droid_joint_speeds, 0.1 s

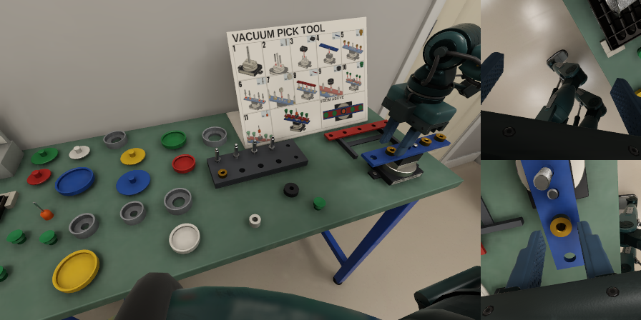R joints 83 87 -80 103 -90 93 -75, 378 -474 104, 0 0 -100, -100 -1 0, 34. L joints 90 106 -64 119 -77 112 -120, 252 479 217, 1 1 -100, 70 -71 0, 110. Torso joints 402. Base. Head -18 45. Camera 106 -25 452, 67 -22 -71, -31 -95 0

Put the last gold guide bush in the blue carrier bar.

[0.00, -0.34, -0.04, 0.27, -0.02, -0.04, 0.61, 0.69, -0.02, 0.04, -0.05, 0.04, -0.02, -0.07, -0.01, 0.00, 0.021, 0.000, 0.000, 0.00, 0.00, 0.00]
